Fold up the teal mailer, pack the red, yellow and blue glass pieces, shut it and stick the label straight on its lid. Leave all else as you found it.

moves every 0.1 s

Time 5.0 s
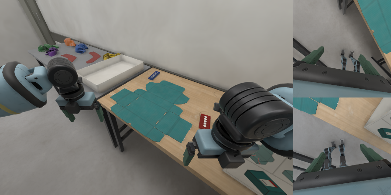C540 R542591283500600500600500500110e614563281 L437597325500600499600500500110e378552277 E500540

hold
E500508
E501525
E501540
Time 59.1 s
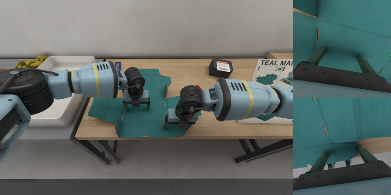C550 R533629310495600500600505500091e607557288 L486631336500600500600500501099e421555301 E500550

R495491500
R494489501
R493488501
R492488501
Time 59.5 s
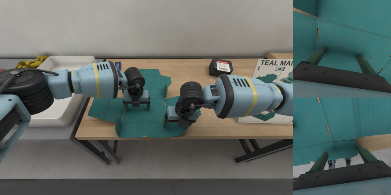C550 R532625310495600500600505500091e606555289 L486631336500600500600500501099e421555301 E500550

R491488501
R491490501
R499498501
R507507501500500503500
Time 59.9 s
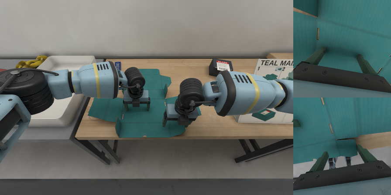C550 R531622310495600500600505500090e606553289 L486631336500600500600500501099e421555301 E500550

R510519501500500505500
R509525501500500505500
R503517501500500506500e508506493
R497503501500500508500e509501493
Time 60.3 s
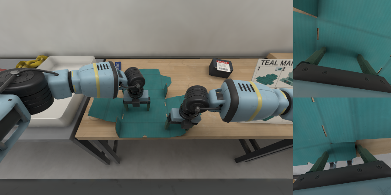C550 R534629310487599500599513500090e611557285 L486631336500600500600500501099e421555301 E500550

R495494501500500513500
R496491501499500517500
R499488501500500519500
R498487501500500519500
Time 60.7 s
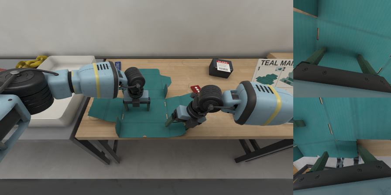C550 R533625310463593500593537500090e619558278 L486631336500600500600500501099e421555301 E500550

R496485501500500516500
R493485501500500512500
R488485501500499507500
R486486501500499503490
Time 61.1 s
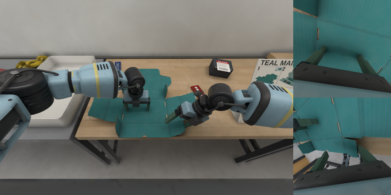C550 R530618310450587500587550501090e624559273 L486631336500600500600500501099e421555301 E500550

R484487501500500501500
R485489501499500500477
R485491501
R484493501500500500479
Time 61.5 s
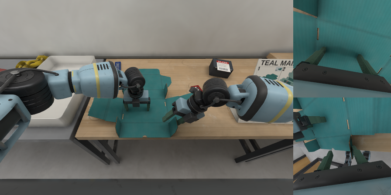C550 R523613310450587500587550500054e620557277 L486631336500600500600500501099e421555301 E500550

R480499501e487498513
R477505501
R475512501
R476517501
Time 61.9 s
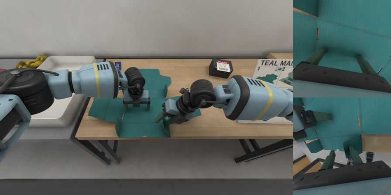C550 R513616310450587500587550501045e613559283 L486631336500600500600500501099e421555301 E500550

R480519501
R485519501
R490518501
R494515500
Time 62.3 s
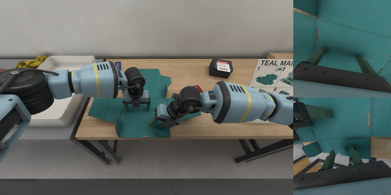C550 R507624310450587500587550501045e607563286 L486631336500600500600500501099e421555301 E500550

R498511501
hold
R502496501
R507485501
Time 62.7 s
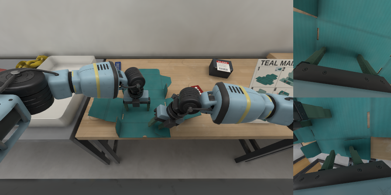C550 R508623310450587500587550500045e607564286 L486631336500600500600500501099e421555301 E500550

R516476501
R524474501e521481489
R529477501
R531483502501500499500
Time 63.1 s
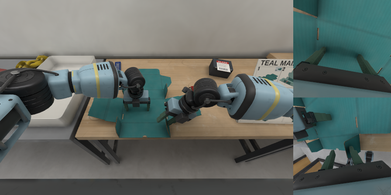C550 R518613310450587500587550501045e615557282 L486631336500600500600500501099e421555301 E500550

R522496501507502495500
R510506500514504491503
R504510500518505489500
R503509500519505489500
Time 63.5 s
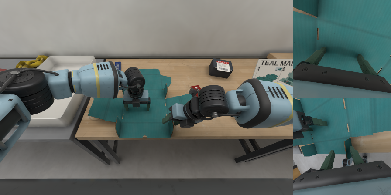C550 R523614309462590522592538505048e618555279 L486631336500600500600500501099e421555301 E500550

R504509500519505490500
R504509500519505490500
R504508500518505489500
R504507500518505489503
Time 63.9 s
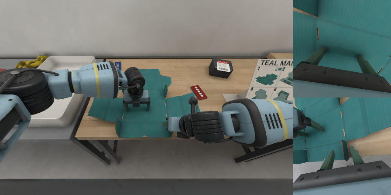C550 R525618309479585548598521506048e614560282 L486631336500600500600500501099e421555301 E500550

R504507500519505489500
R504506499519505489500
R503505499516504491500e475510514
R502504499513504493500e467483524
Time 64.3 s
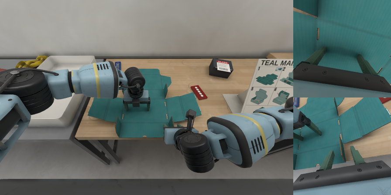C550 R526620307494572569600506503051e604566287 L486630336500600500600500501099e421555301 E500550

R502503500511503493500e457463531
R502501502508502495500e467469522
R502502501
hold
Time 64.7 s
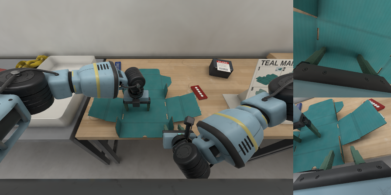C550 R527620307499565576600501500051e592555296 L486631336500600500600500501099e421555301 E500550

hold
R500501501
hold
hold
R500501502
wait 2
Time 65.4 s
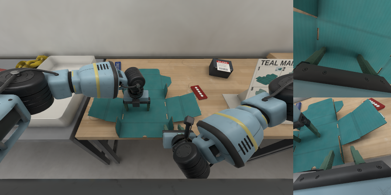C550 R527621308499566576600501500051e592556296 L486631336500600500600500501099e421555301 E500550

hold
R498501501500500500493
R496500502
R497500501500499499493
hold
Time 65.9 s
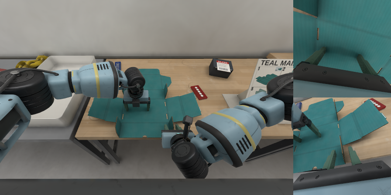C550 R526621308499565576600500501039e591556296 L486631336500600500600500501099e421555301 E500550

R500501501500500500493
hold
R500501501499500500493
hold
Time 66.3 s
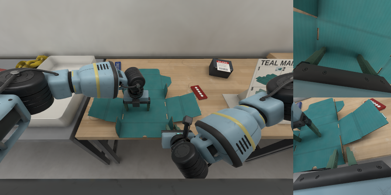C550 R526621308500566575600500501025e591556297 L486631336500600500600500501099e421555301 E500550

R500500501500500500493
hold
R499501501500500500493
hold
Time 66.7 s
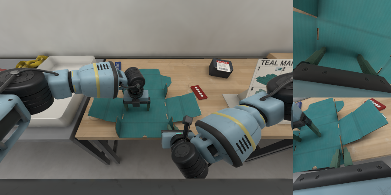C550 R526621308500566575600500501011e591556297 L486631336500600500600500501099e421555301 E500550

R500500501500500500496
hold
R500501502500500500497
R500501502
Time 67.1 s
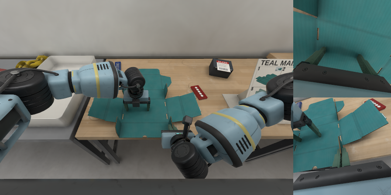C550 R526620308500565576600500501002e591556297 L486631336500600500600500501099e421555301 E500550

hold
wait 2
R500501502499500500500
R500499504494500500500
R500497506488500500500
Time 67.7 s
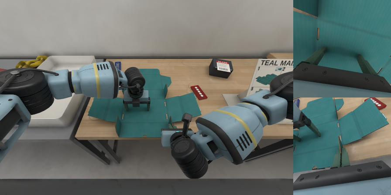C550 R526620308500570571600499501002e592554297 L486631336500600500600500501099e421555301 E500550

R501496509482500500500
R501496512477500500500
R501496514473500500500
R501496516471500500500
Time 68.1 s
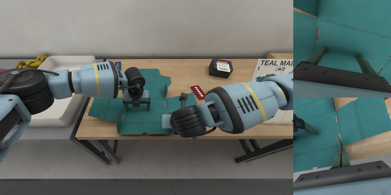C550 R526617313500591541600500501002e599544294 L486631337500600501600500502099e421555301 E500550

R500498517471500499500
R500499518470501499500
R500501518471501500500
R500502518471501500500
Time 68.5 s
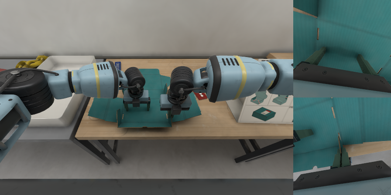C550 R526616319500600497600500501002e597542295 L486631336500600501600500502099e421555301 E500550

R499504517472500499500
R499506516473500499500
R499507515475501499500
R499507513477501499500
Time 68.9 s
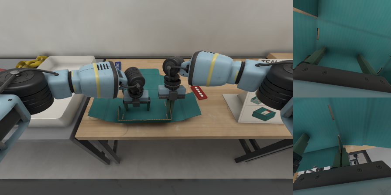C550 R526618325500590456600500501002e584549300 L486631336500600500600500502099e421555301 E500550

R499508511480500500500 L498502498499501500493
R499508509483500500500 L495486498
R499507507485500499500 L492471499499498499493
R499505503491500499500 L492467498497489495493
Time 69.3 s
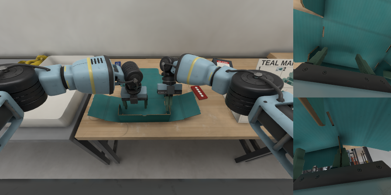C550 R526620328500576435600500501002e567557301 L484623335502600499600498505085e418552300 E500550

L493475493493481492493
L493478491491476491493
L494480489490475491493
L497482487491475491493
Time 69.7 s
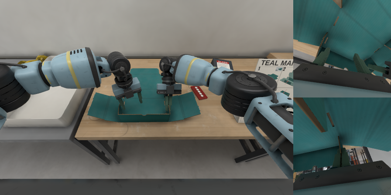C550 R526620329500576435600500501002e564558301 L481613331517598489591489540071e408550298 E500550

L501484485491475491493
L506486482491476491493e480499492
L510488480491476491493
L513491481491475491493
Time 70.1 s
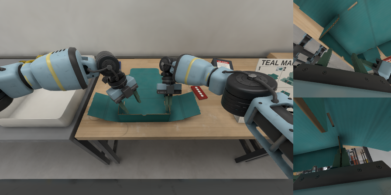C550 R526620328500576435600500501002e564558301 L484607323535593487568485572057e399550294 E500550

L515495484491475490493
L517498488491475490493
L519500491491475491493
L522503493490475491493
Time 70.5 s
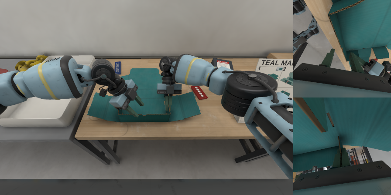C550 R526620328500576435600500501002e564558301 L492606318551585491534489593043e394553291 E500550

L525505494491475490493e499508498
L527507496491475490500
L528510498492477491500
L525517500494486495500
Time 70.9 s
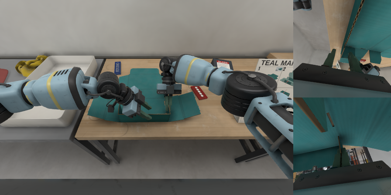C550 R526620329500576435600500501002e564558301 L504610317564577500500499600040e396558291 E500550

L521522501498495498493
L516521501
L512516500500500500493
L506509500
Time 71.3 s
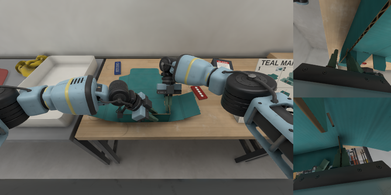C550 R526620329500576435600500501002e564558301 L510618317564577501498500600026e402563293 E500550

L502503500500500500493
hold
L500500500500500500493
hold
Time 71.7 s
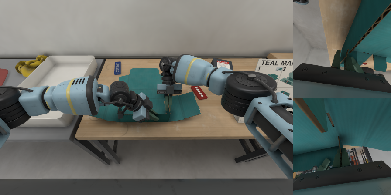C550 R526620329500576435600500501002e564558301 L510618317564577501498500600012e403564293 E500550

L500500500500500500496
hold
L500501500500500500497
hold
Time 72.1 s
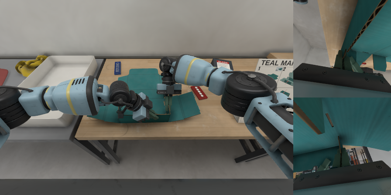C550 R526620328500575434600500501002e564559301 L510618318564577502498500600003e403564293 E500550

hold
hold
R501502500500500500524 L500501498500501500497
L500506498
R501499501 L500510499
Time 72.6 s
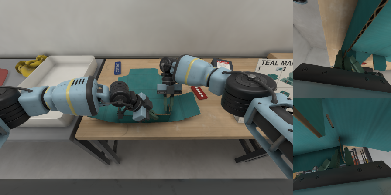C550 R526620328500575434600500500023e564559301 L510618317564577502498499600003e402564293 E500550

R500487512 L500511499
R500476524501502499509
R499477525504510496500
R499485520507519492508
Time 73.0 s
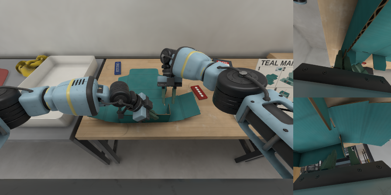C550 R526613336498577436600498494035e557556302 L511618318564577502498499600003e403564293 E500550

R500490518509524491500
R500490519510525491508
R500491520509525491500
R500491520509525491508
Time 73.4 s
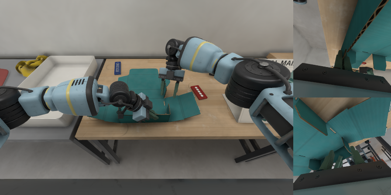C550 R525608343488586450590488458051e565550302 L510618318564576502498499600003e402564293 E500550

R500492520510525491500e514483501
R501493521510525491508
R502495521509525491500
R502498521509525490508
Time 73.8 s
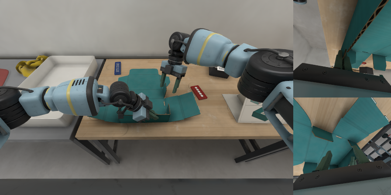C550 R526605352485594468566485426067e569544302 L510618318564576502498499600003e403564293 E500550

R502499522510525490500
R502501521510525491508
R502505522510526491500
R502509523509525491507
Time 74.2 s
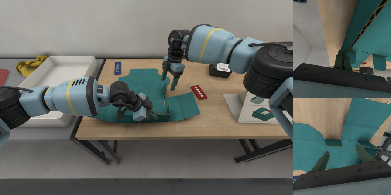C550 R527606361491599487532491406083e570541302 L510618318564576503498499600003e403564293 E500550

R501513520509524491500
R502517514508522492500
R502529506505514495500
R501540500502505498500
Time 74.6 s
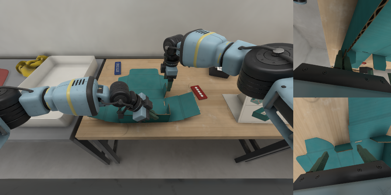C550 R527613367499600499502499400090e566543303 L510618318564576503498499600003e403564293 E500550

R501533498
R500514500
R500502501
R500501501500500500500
